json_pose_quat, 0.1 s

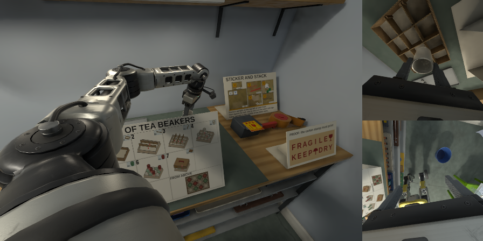R 358 -185 398, 0 0 -100, 0 -100 0, 110. L 464 489 159, -9 19 -98, -91 -41 0, 51. Base. Head 52 36. Camera 94 69 523, 49 63 -59, 79 -61 0
{"right": {"position": [0.358, -0.185, 0.398], "rotation": [0.000, 1.000, 0.000, 0.000], "gripper": 0.110}, "left": {"position": [0.464, 0.489, 0.159], "rotation": [0.055, -0.836, 0.539, 0.089], "gripper": 0.051}, "base": [0.000, 0.000, 0.000], "head": [0.909, 0.635]}

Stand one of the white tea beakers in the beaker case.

{"right": {"position": [0.358, -0.186, 0.398]}, "left": {"position": [0.505, 0.452, 0.160], "rotation": [0.060, -0.831, 0.546, 0.088], "gripper": 0.046}}
